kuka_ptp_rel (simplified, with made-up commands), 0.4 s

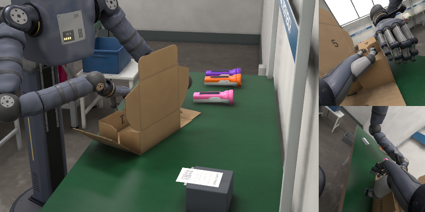R joints 37 36 -69 121 65 -48 -30, 333 39 800, 8 27 -96, -10 96 26, 50, tips 15 14 124, 21 79 125, 4 80 125, -12 80 122, -28 82 110. L joints 22 30 -33 91 98 -67 -60, 443 54 777, -16 -49 -85, -18 87 -46, 45, tips 64 -89 68, 27 -143 97, 4 -154 102, -17 -145 97, -39 -125 83. Torso joints 648. Base. Camera 1456 -1183 1478, -57 73 -37, 79 61 -1

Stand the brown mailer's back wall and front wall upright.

L: PTP_REL {A1 -0.11, A2 0.12, A3 0.07, A4 0.19, A5 0.03, A6 0.00, A7 0.04}
L: GRIP(44.2)
L: SET_thumb({thumb_x -1.6, thumb_y 0.8, thumb_z 0.9})
